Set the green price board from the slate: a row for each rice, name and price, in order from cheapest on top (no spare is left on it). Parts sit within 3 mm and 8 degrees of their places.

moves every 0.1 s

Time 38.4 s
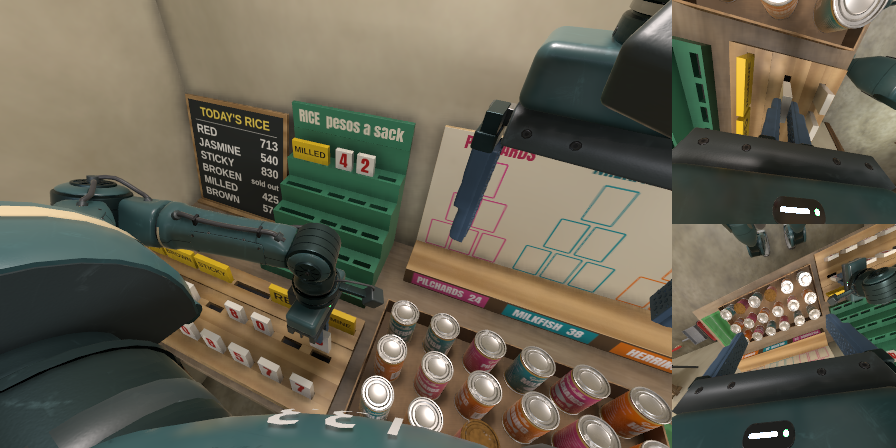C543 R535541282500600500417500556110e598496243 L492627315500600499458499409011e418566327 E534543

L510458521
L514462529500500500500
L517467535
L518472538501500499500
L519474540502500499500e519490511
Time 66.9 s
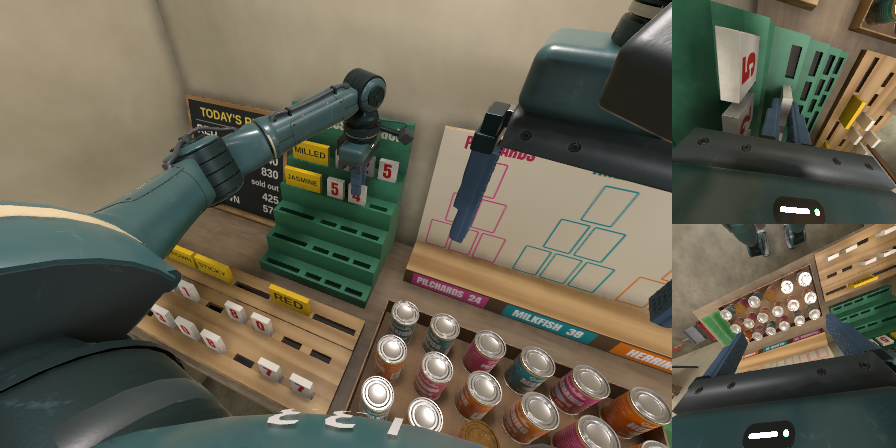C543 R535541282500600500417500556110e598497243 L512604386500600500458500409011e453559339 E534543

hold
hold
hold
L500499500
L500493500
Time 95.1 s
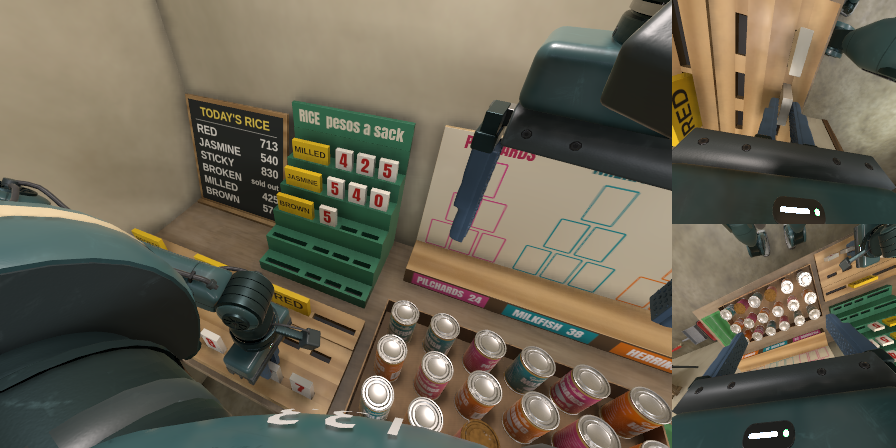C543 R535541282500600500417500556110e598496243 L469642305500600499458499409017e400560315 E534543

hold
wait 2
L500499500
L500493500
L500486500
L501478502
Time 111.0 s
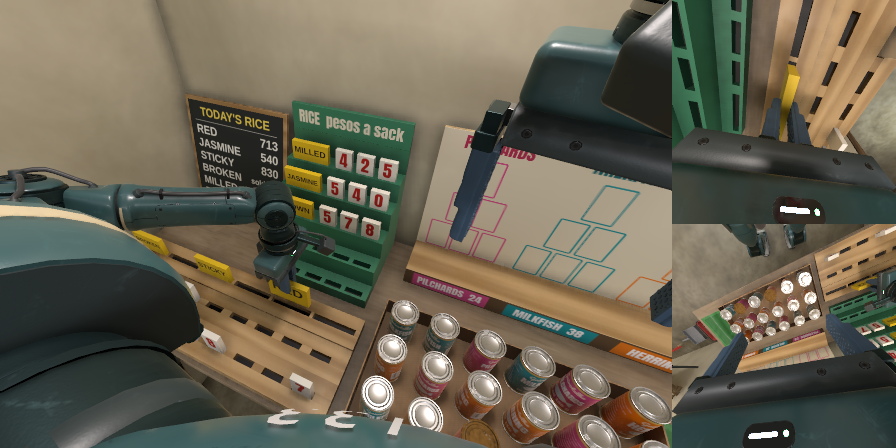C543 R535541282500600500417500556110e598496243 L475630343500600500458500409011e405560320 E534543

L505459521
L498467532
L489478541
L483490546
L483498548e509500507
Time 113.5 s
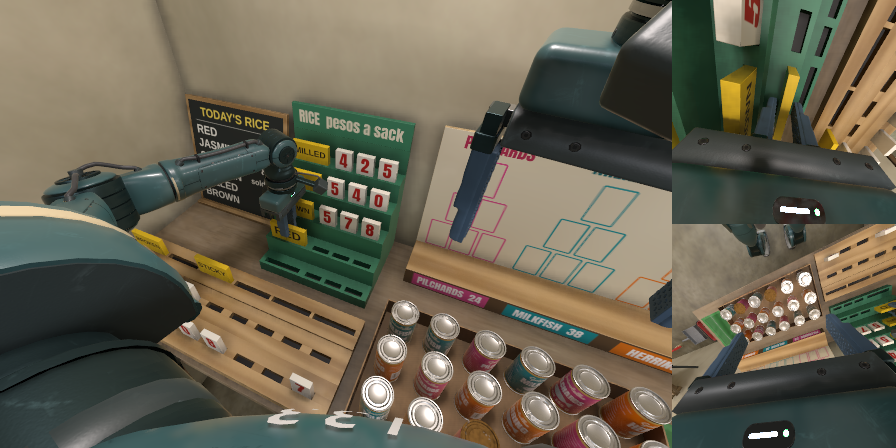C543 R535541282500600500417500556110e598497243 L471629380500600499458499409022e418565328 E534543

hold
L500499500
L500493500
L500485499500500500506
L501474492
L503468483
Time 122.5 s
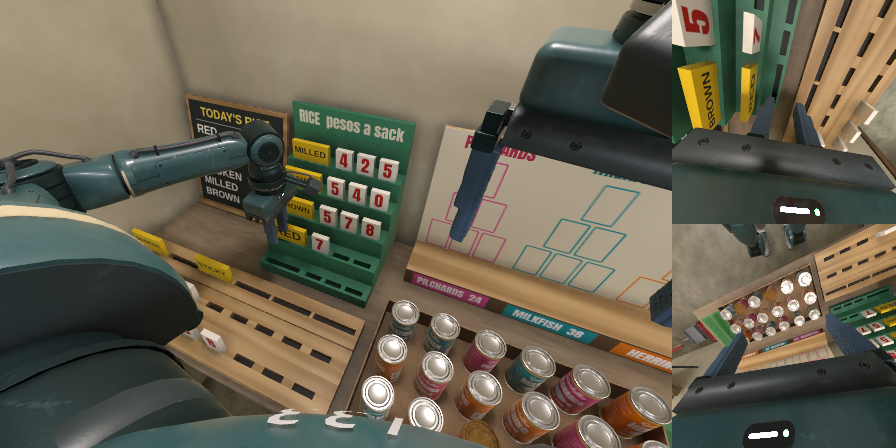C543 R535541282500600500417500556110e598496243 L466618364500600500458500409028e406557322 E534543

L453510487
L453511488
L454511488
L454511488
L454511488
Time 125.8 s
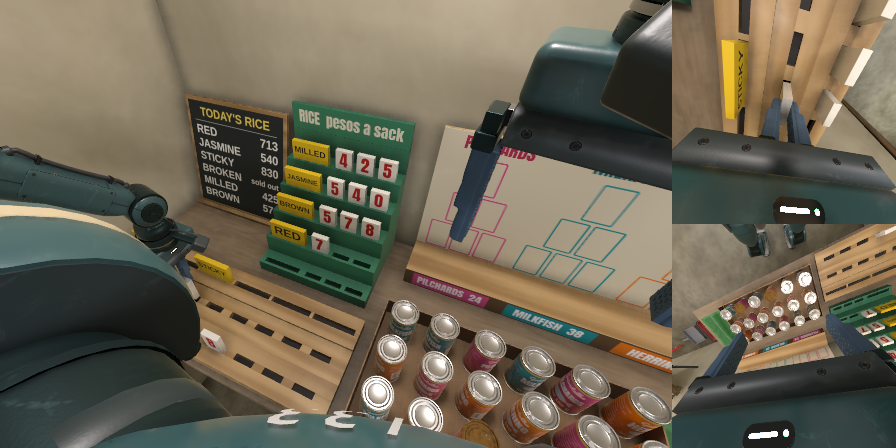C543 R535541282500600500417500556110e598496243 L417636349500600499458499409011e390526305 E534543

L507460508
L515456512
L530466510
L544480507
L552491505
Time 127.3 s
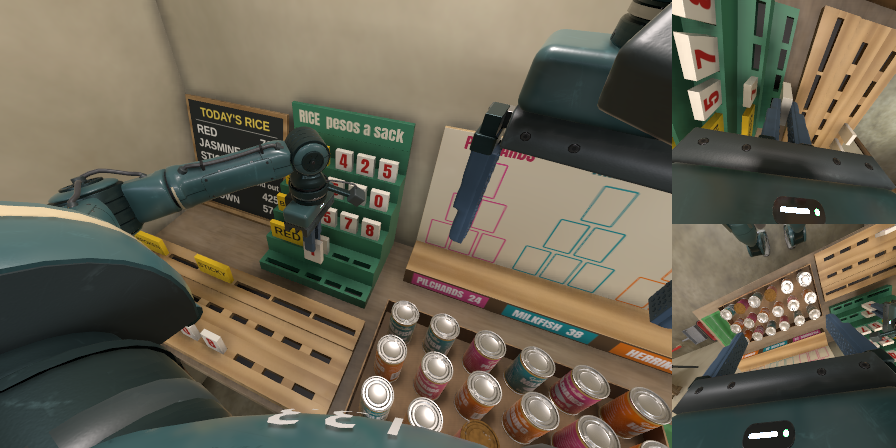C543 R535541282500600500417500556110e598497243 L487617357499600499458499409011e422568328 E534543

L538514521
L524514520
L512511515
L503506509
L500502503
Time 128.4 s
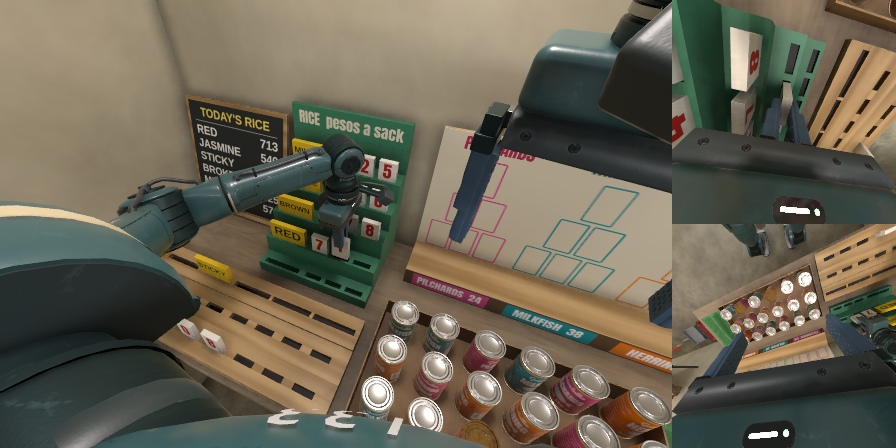C543 R535541282500600500417500556110e598497243 L502625366499600500458500409011e436573331 E534543

L501508500
L500510500
L500511500
L500507500
hold
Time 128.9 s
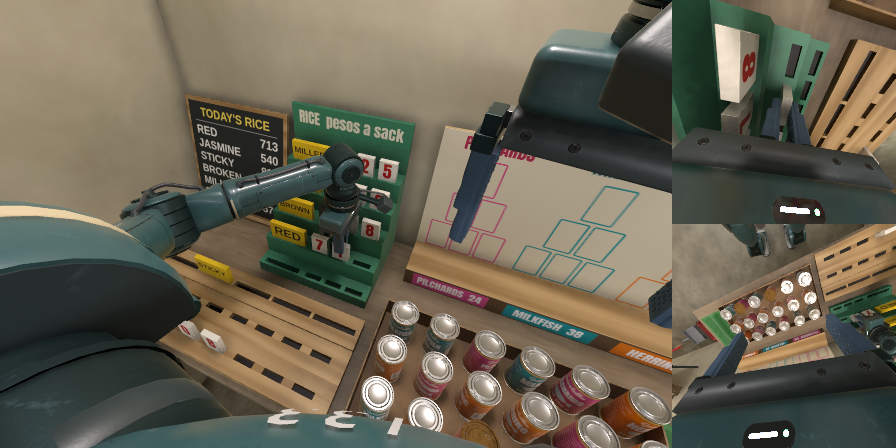C543 R535541282500600500417500556110e598497243 L502629366500600500458500409011e436575330 E534543

hold
L500500500500500499511
hold
hold
hold
L500498500
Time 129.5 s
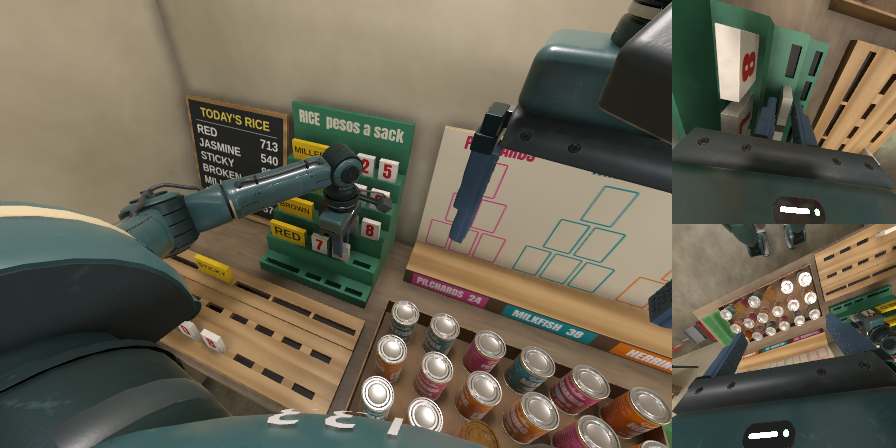C543 R535541282500600500417500556110e598497243 L502629366500600500458500409022e436575330 E534543

L500492500
L499484500500500500506e498492504
L492475497e490487504
L481469493
L467478488
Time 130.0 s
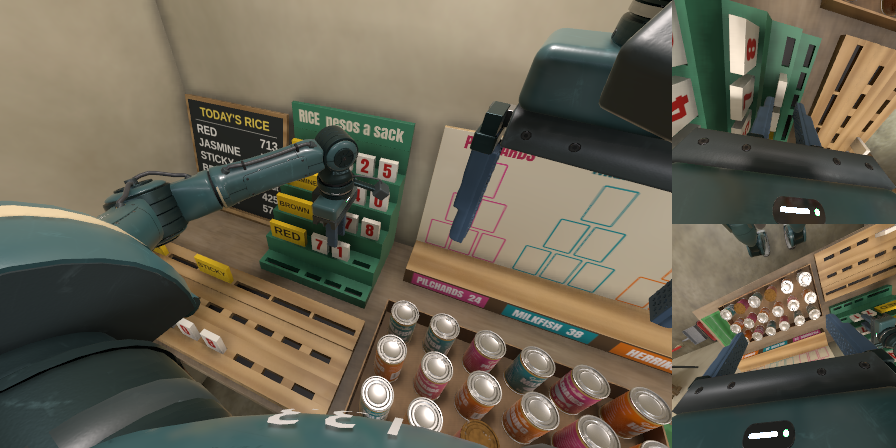C543 R535541282500600500417500556110e598497243 L498618364500600500458500409028e431570331 E534543

L455493485
L450502484
L449506483
L451508483
L450509483
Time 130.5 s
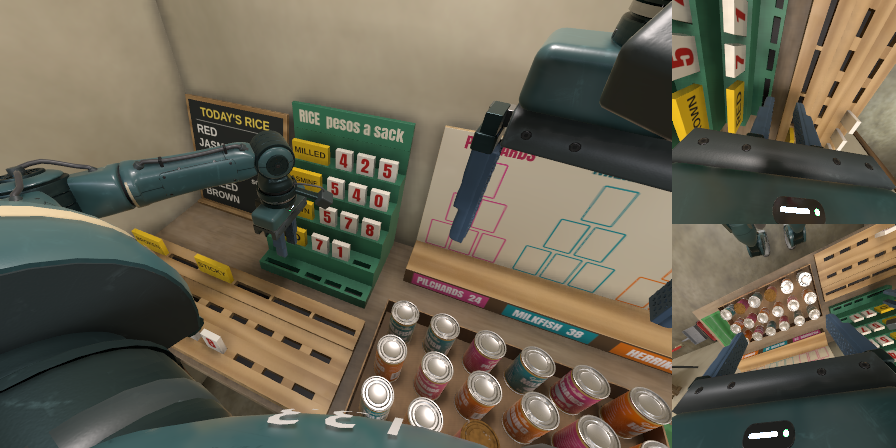C543 R535541282500600500417500556110e598497243 L471619355501600500458500409028e405558320 E534543

L451509484
L450509484500500501500
L450508484
L449508484
L450509484499500500500e493455481
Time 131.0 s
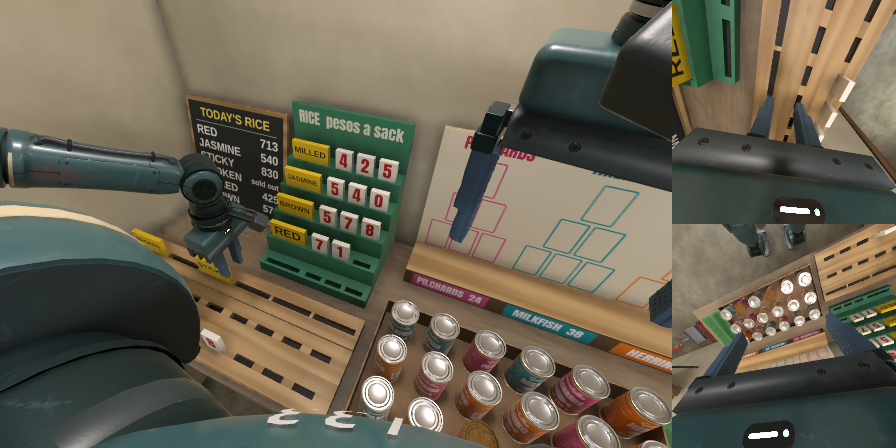C543 R535541282500600500417500556110e598497243 L444623346500600500458500409028e391530308 E534543

L449509484
L450509485
L451510484
L456514483
L461519483
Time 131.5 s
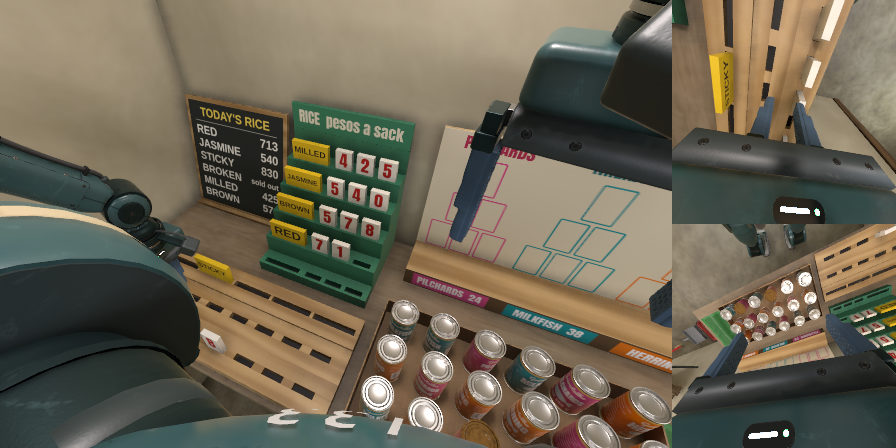C543 R535541282500600500417500556110e598496243 L416629337500600499458499409028e390514300 E534543

L475519487
L488514492
L497508496
hold
L500500500
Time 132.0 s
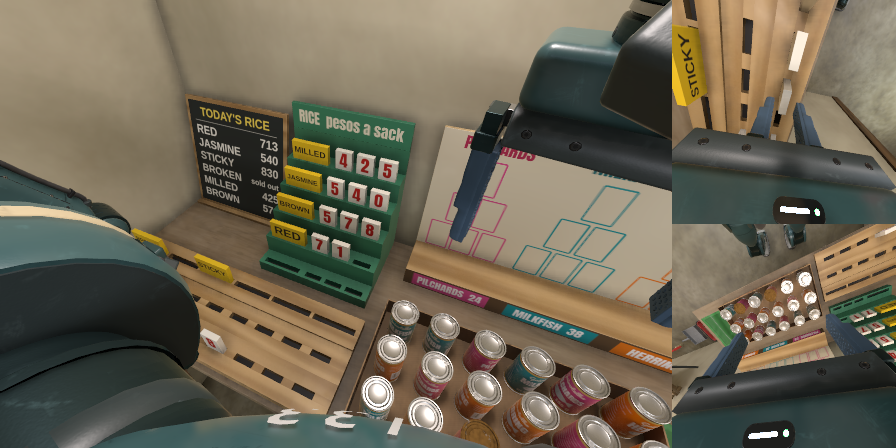C543 R535541282500600500417500556110e598496243 L409635333500600499458499409028e390515301 E534543

hold
L500501500
L500507500
L500513500
L499515499
L500514499
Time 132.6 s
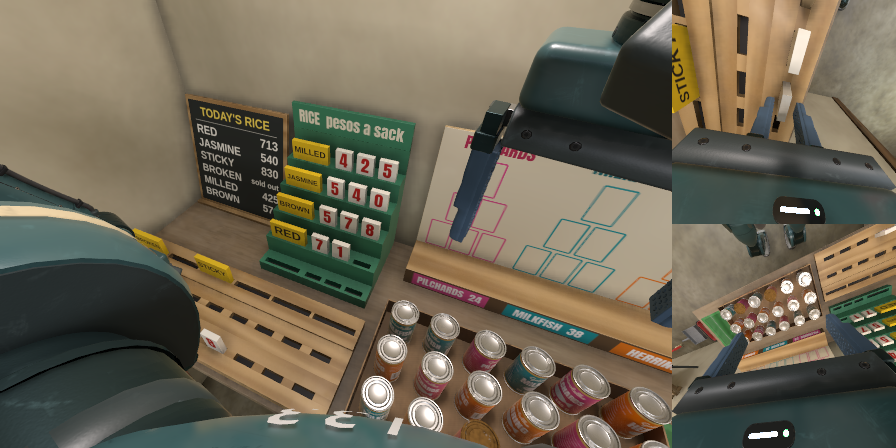C543 R535541282500600500417500556110e598496243 L409641332500600499458499409028e390518303 E534543

L500509500
hold
hold
L500500500500500500478
hold
hold
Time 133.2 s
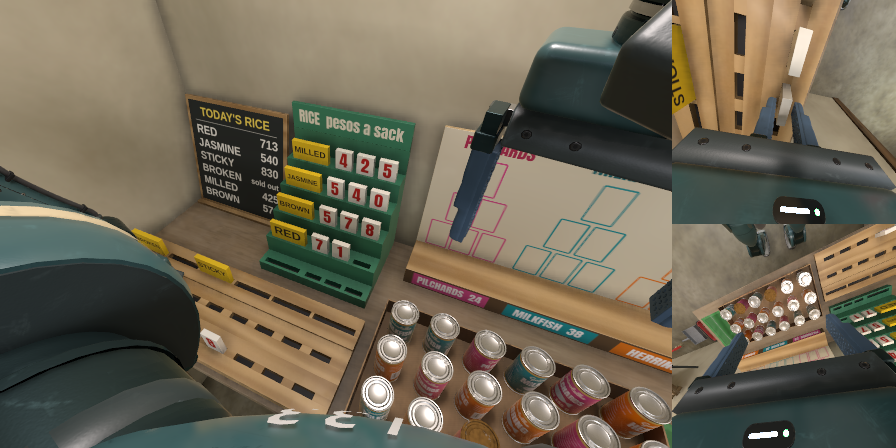C543 R535541282500600500417500556110e598496243 L409642332500600499458499409023e390520304 E534543

hold
hold
hold
L500498500
L500493500
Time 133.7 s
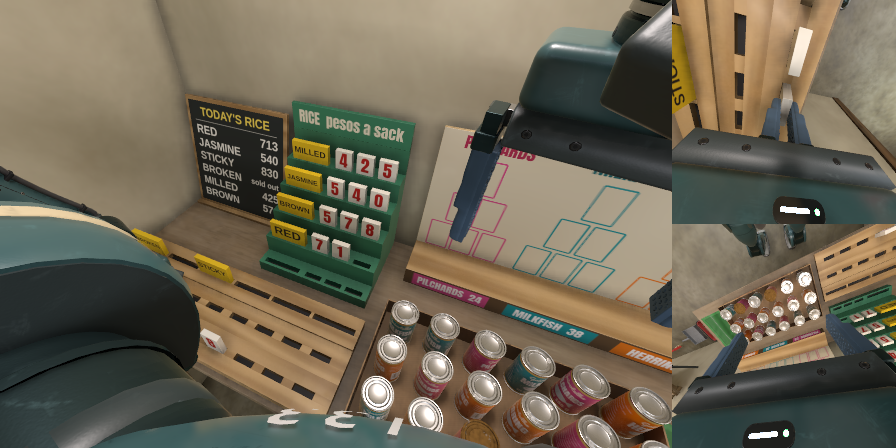C543 R535541282500600500417500556110e598496243 L409642332500600499458499409011e390520304 E534543

L500487500
L501478501
L502470503
L506462507
L512457512
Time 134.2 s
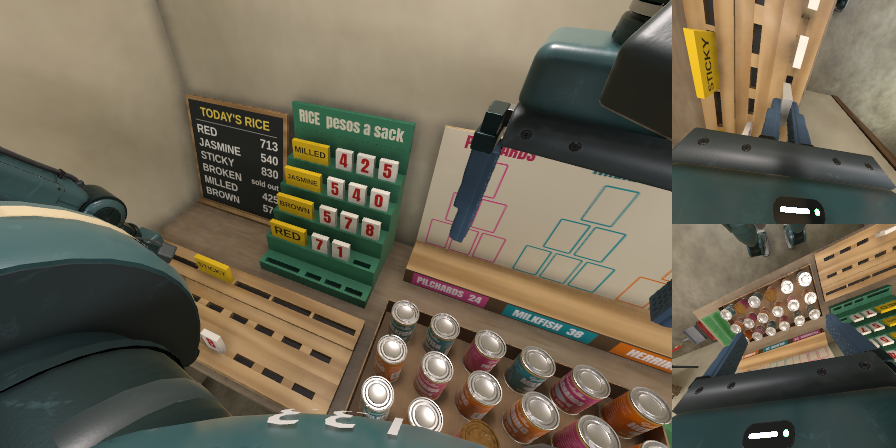C543 R535541282500600500417500556110e598496243 L411626335500600499458499409011e391510298 E534543

L527466513
L542479512
L550490510
L552496508
L553499507
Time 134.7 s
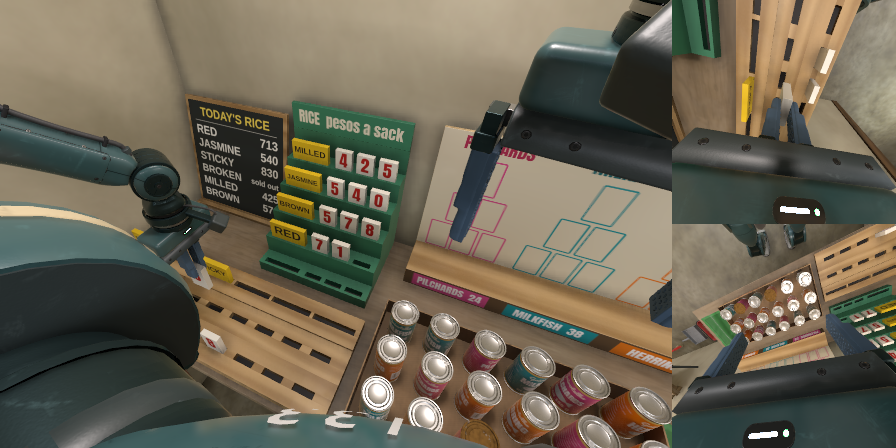C543 R535541282500600500417500556110e598496243 L435617341499600499458499409011e392513302 E534543

L552500507
L553500508
L553499508
L552499507
L553500507e529574522
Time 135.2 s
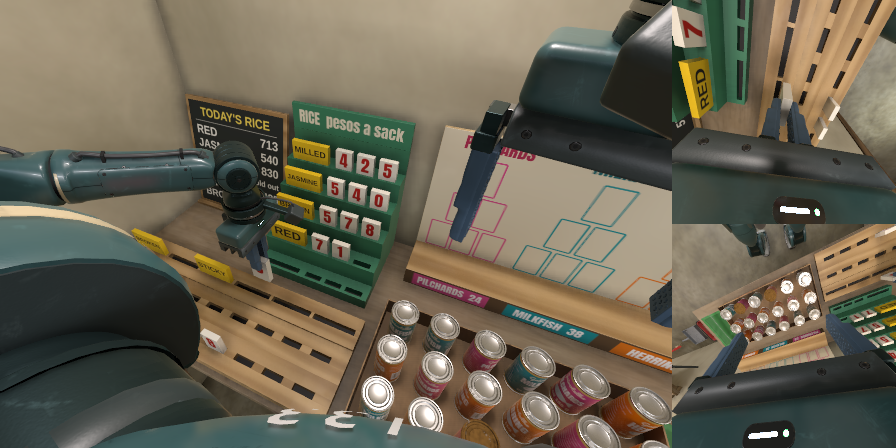C543 R535541282500600500417500556110e598496243 L465617345500600499458499409011e395547314 E534543

L552500507
L554499507
L553500506
L553500507
L553501508
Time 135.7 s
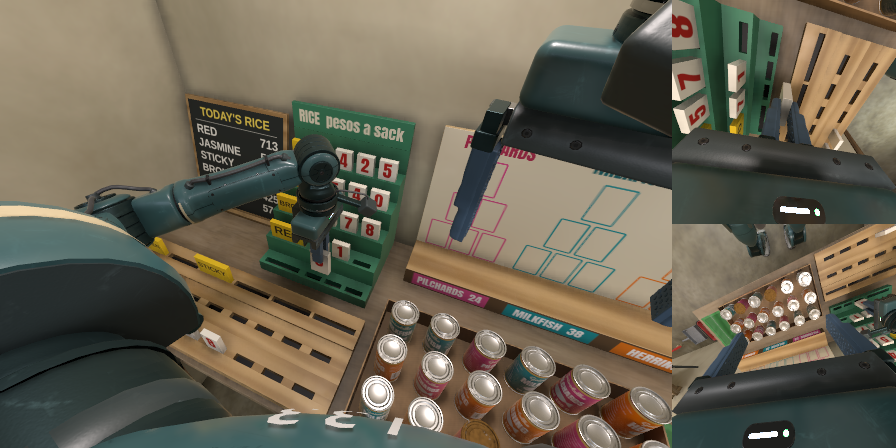C543 R535541282500600500417500556110e598496243 L495616349499600499458499409011e422573326 E534543

L551503511
L543508518
L534514524
L522514522
L511510516
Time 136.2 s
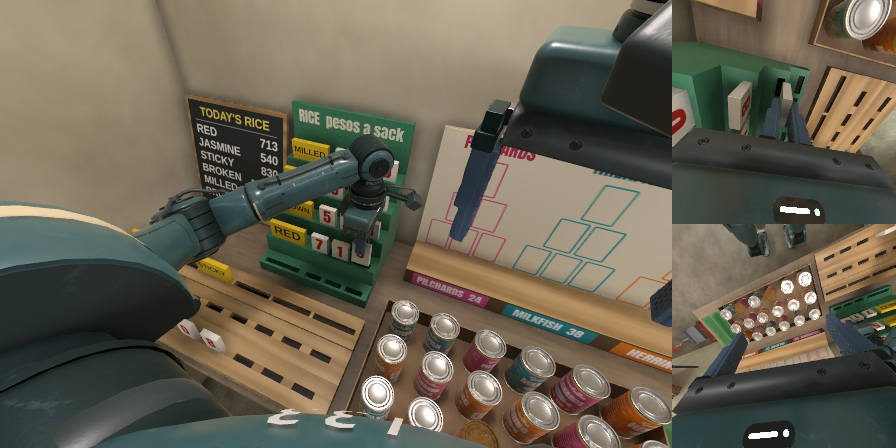C543 R535541282500600500417500556110e598496243 L514622359499600499458499409011e445578330 E534543

L503505508
hold
hold
hold
hold
L500503500
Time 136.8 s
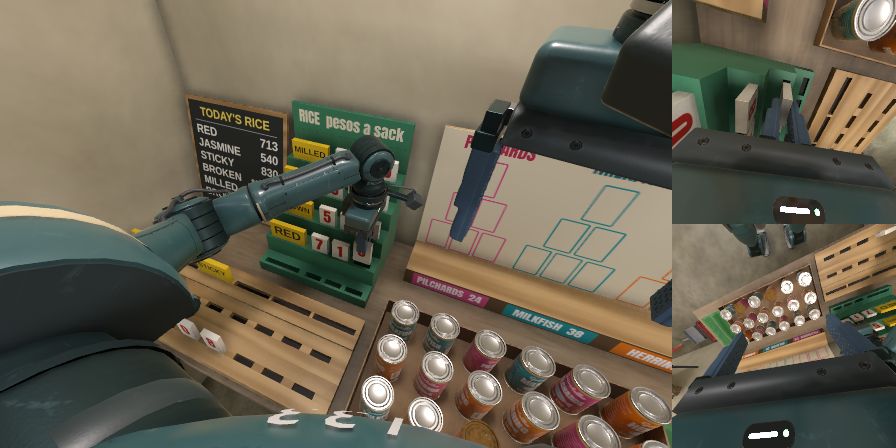C543 R535541282500600500417500556110e598496243 L514623360500600499458499409011e446578331 E534543

L500506500
L501508500
L501509500
L500510500
L499511500
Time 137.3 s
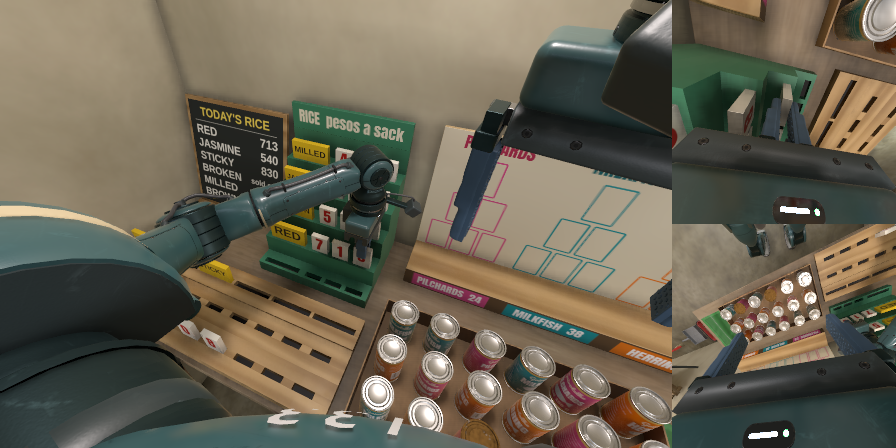C543 R535541282500600500417500556110e598496243 L514627360500600499458499409011e446579330 E534543

L500507500
hold
hold
hold
L500500500500500499511
hold
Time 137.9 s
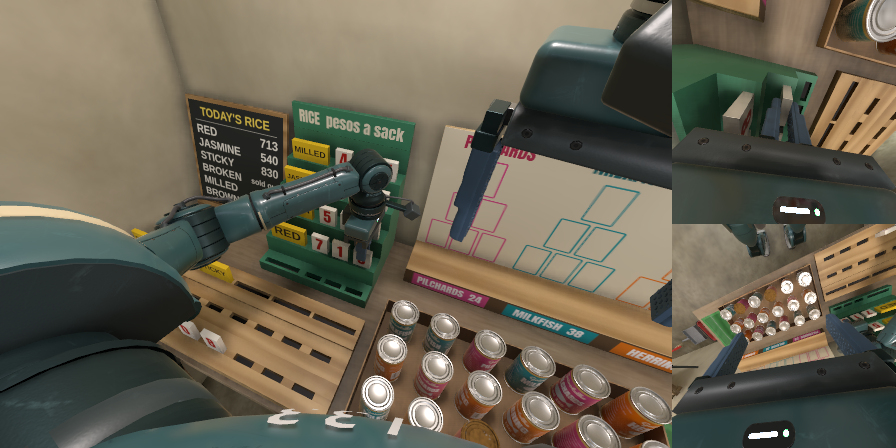C543 R535541282500600500417500556110e598496243 L514629360500600499458499409012e446580329 E534543

hold
hold
L500496500
L500489500
L495479500500500500506e495490505
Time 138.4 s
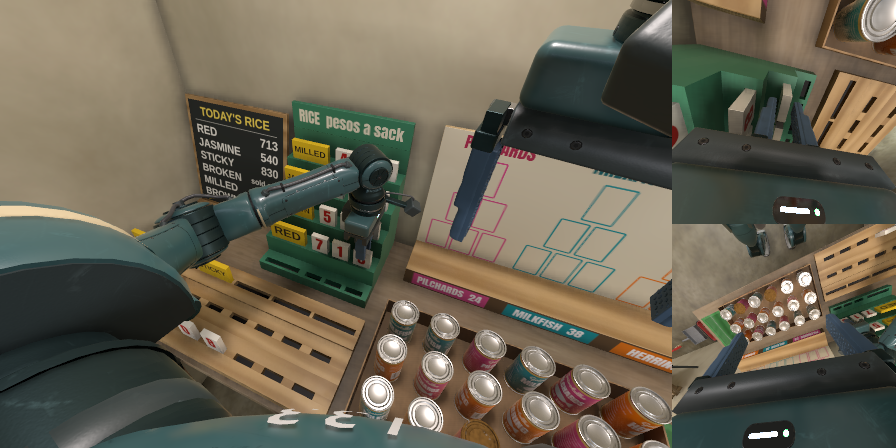C543 R535541282500600500417500556110e598496243 L514625360501600499458500409022e446580330 E534543

L486469500
L472472501
L458486502
L449499502
L446505503
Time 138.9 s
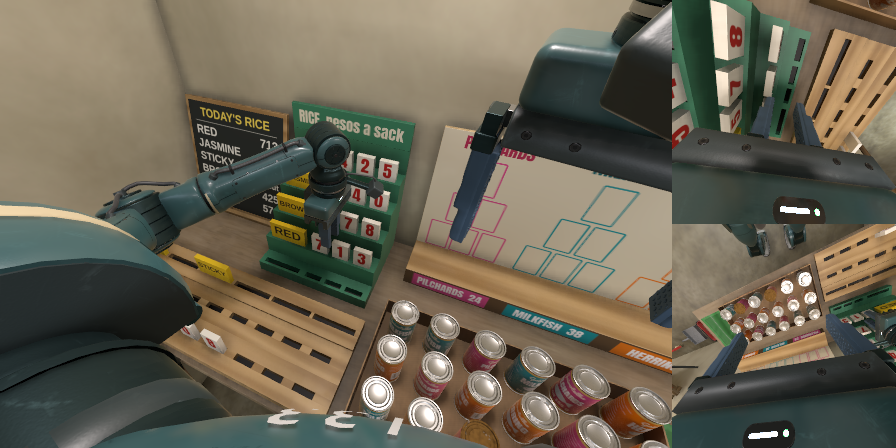C543 R535541282500600500417500556110e598497243 L493617361501600499458500409028e429574329 E534543

L447507504500500501500
L448509504
L446510504
L447509503
L448508503e466465484
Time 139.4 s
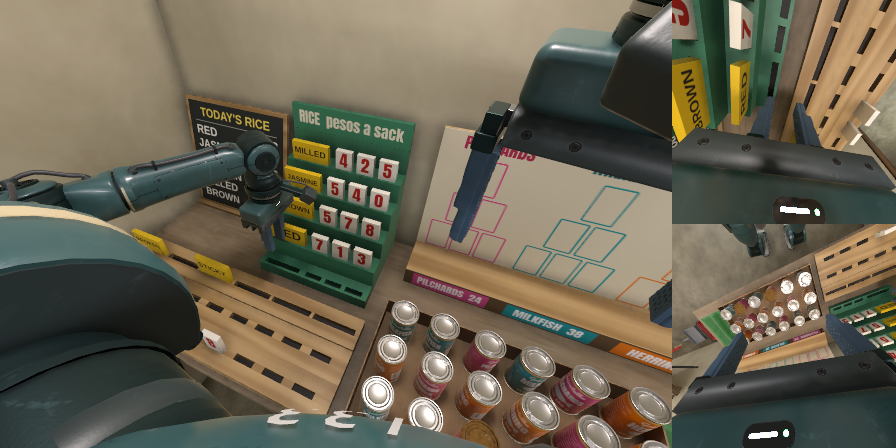C543 R535541282500600500417500556110e598497243 L464622363500600500458500409028e406563319 E534543

L448508504
L447509504
L447510504
L451512502
L454517499
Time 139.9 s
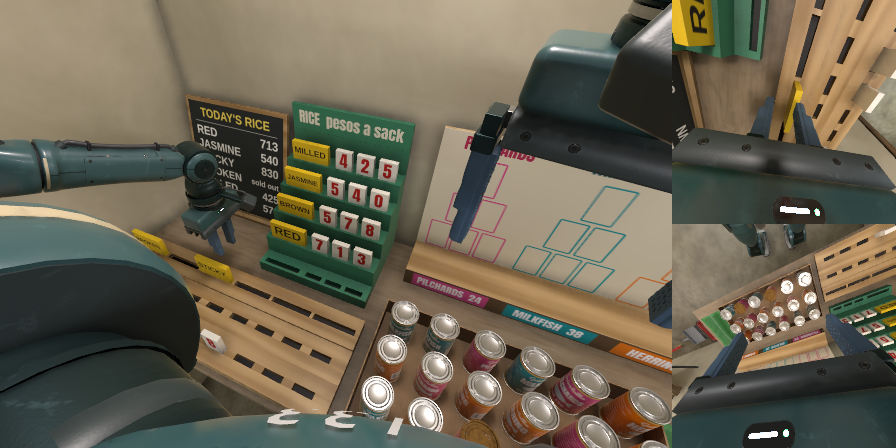C543 R535541282500600500417500556110e598497243 L435628365500600499458500409028e394542312 E534543

L465519497
L480517496
L492512496
hold
L500501499
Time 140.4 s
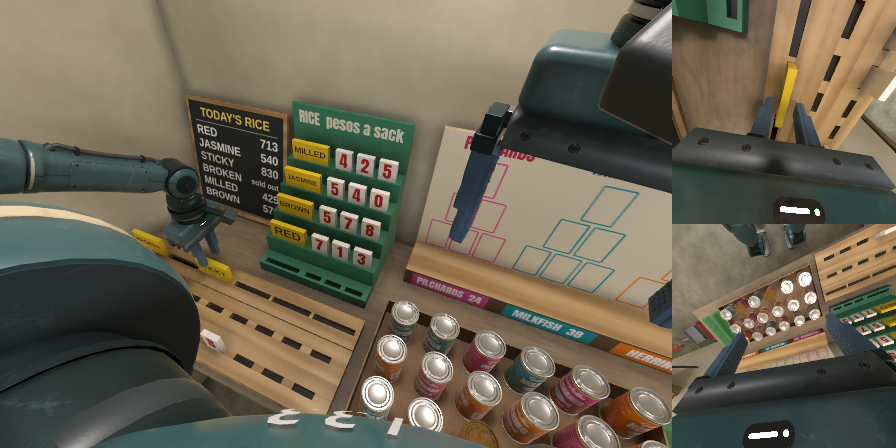C543 R535541282500600500417500556110e598497243 L427634363500600499458500409028e393537311 E534543

hold
hold
L500507500
L500514500
L500517499
L500515500
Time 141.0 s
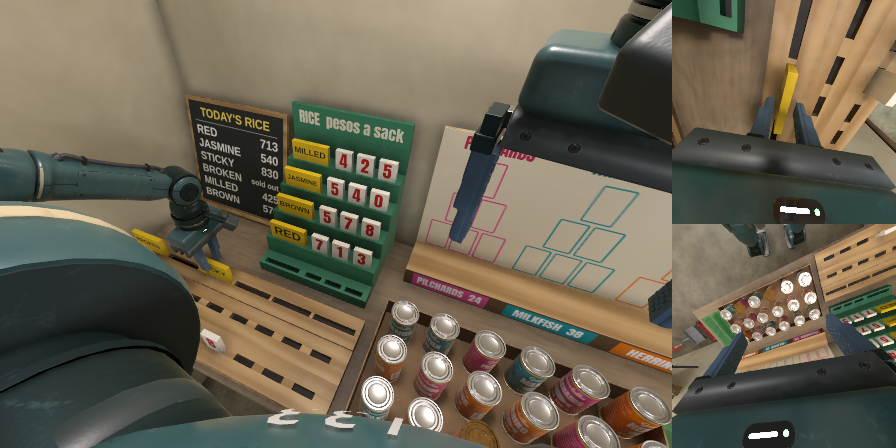C543 R535541282500600500417500556110e598497243 L427638363500600499458499409028e393541312 E534543

L500509500
hold
hold
L500500500500499500479
hold
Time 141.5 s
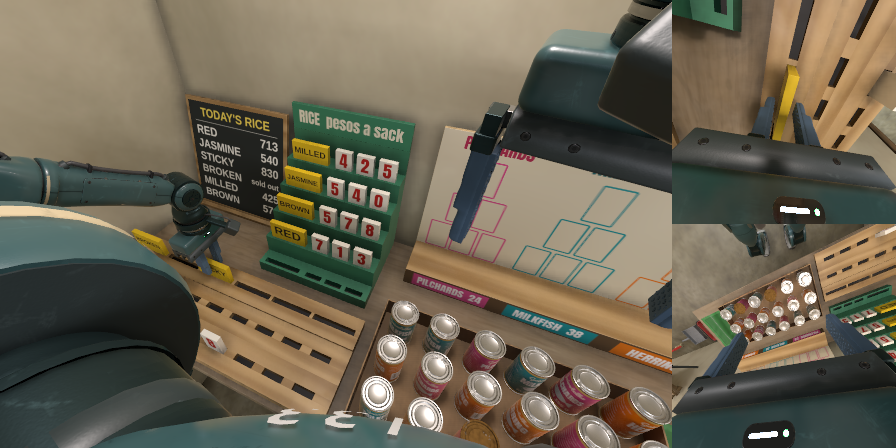C543 R535541282500600500417500556110e598497243 L427642363500600499459499409022e393543312 E534543

L500500500500500500500
hold
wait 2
L500499500
L500494500
L500487500
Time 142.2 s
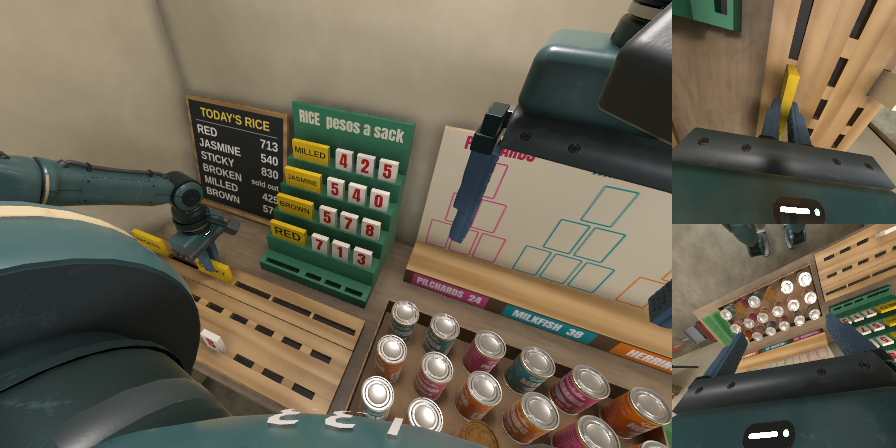C543 R535541282500600500417500556110e598497243 L427641363500600499459499409011e393542312 E534543

L501480501
L502473503
L505465509
L512461514
L526469509
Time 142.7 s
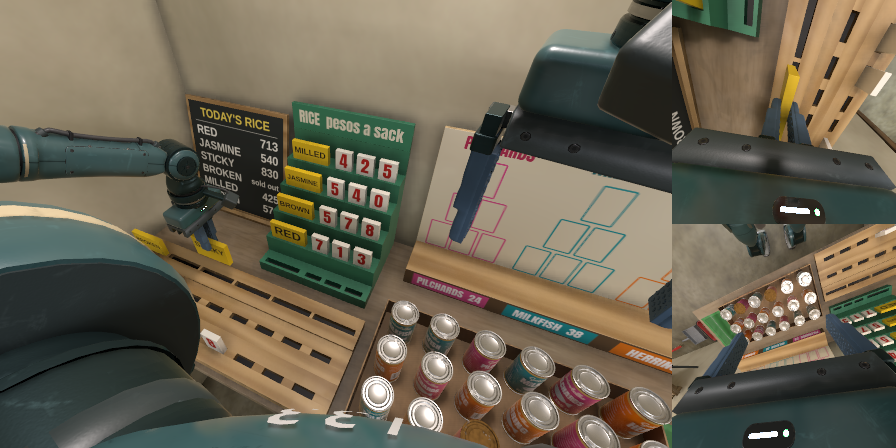C543 R535541282500600500417500556110e598497243 L430624367500600500459500409011e393535311 E534543

L540482499
L547494492
L548503490
L547512493
L543520500
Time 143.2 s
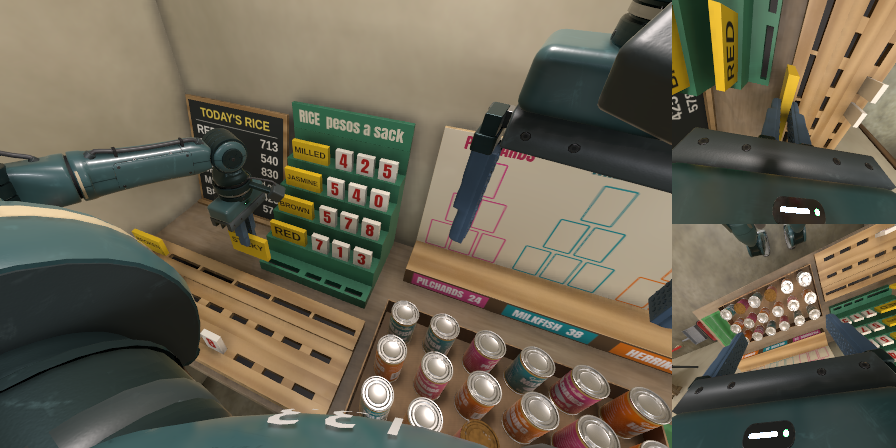C543 R535541282500600500417500556110e598497243 L454622364500600499459499409011e399555316 E534543

L533527509
L523530515
L514525514
L506515510
L502507505
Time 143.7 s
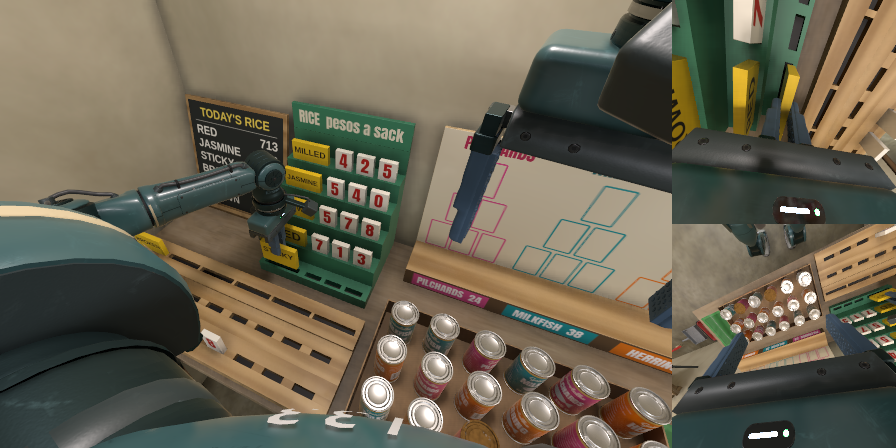C543 R535541282500600500417500556110e598497243 L466635370500600499458499409011e411571320 E534543

hold
hold
hold
hold
L500502499
L500505499500501500500
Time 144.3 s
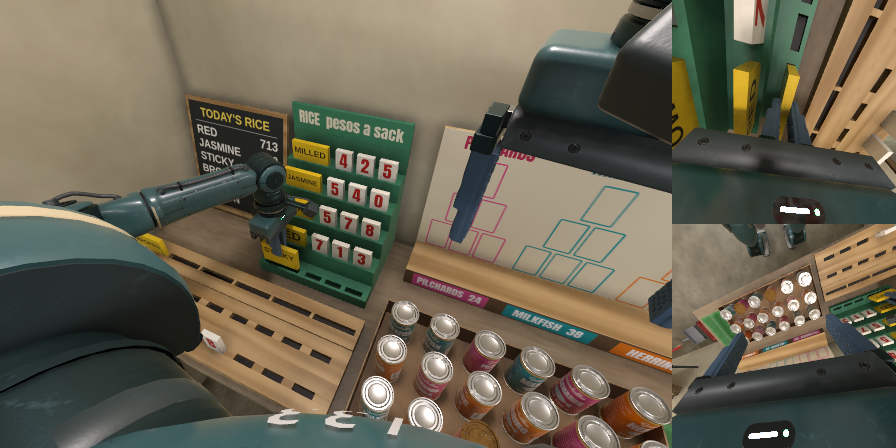C543 R535541282500600500417500556110e598497243 L466636370500600499458499409011e411571320 E534543

L500508500
L500509500
L500510500
L500510500
L500506500
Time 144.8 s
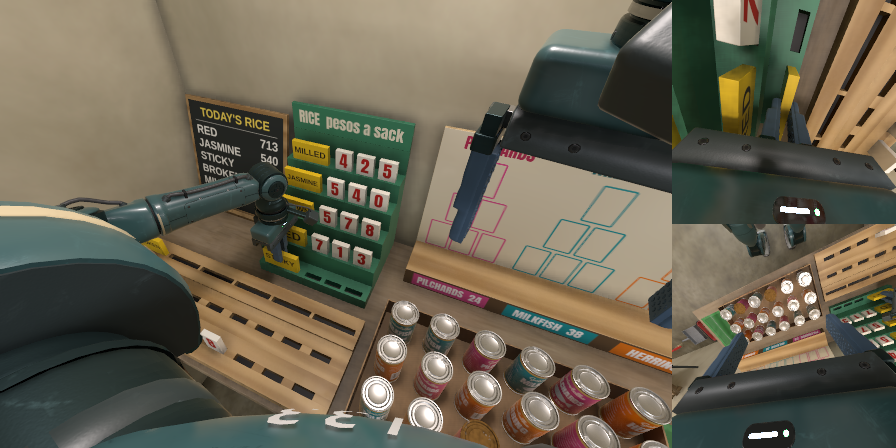C543 R535541282500600500417500556110e598497243 L466641370500600499457499409011e412573319 E534543

hold
L500500500
hold
L500500500500500501511
hold
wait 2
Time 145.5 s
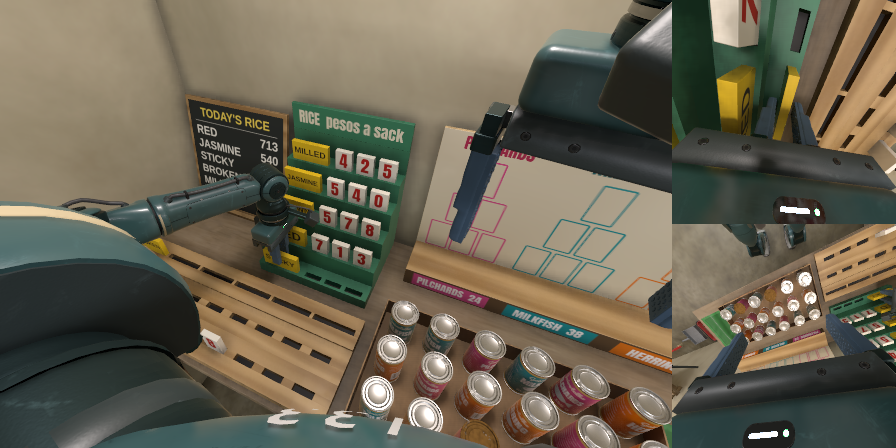C543 R535541282500600500417500556110e598497243 L466641370499600500457499409022e413574320 E534543

L500499500
L500493500e497494502
L500486500500500500506
L497476495
L494469487
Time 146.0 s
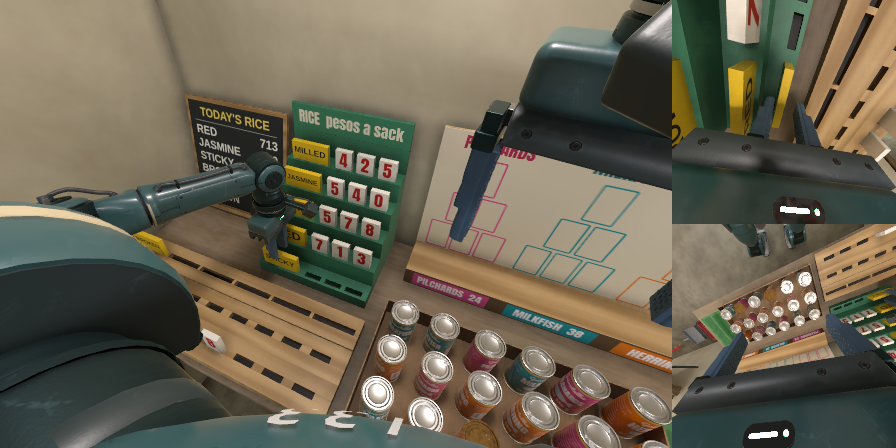C543 R535541282500600500417500556110e598496243 L465633368499600500458499409028e410570320 E534543

L487476475
L480488462
L477496457
L477500456
L477501456
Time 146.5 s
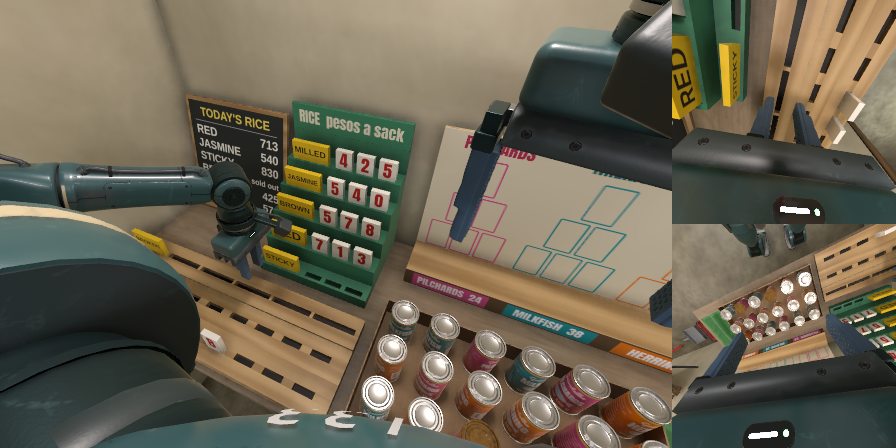C543 R535541282500600500417500556110e598496243 L454628347499600500458499409028e395549313 E534543

L477502455499499499500
L477503456
L477504457
L479509461
L482514466
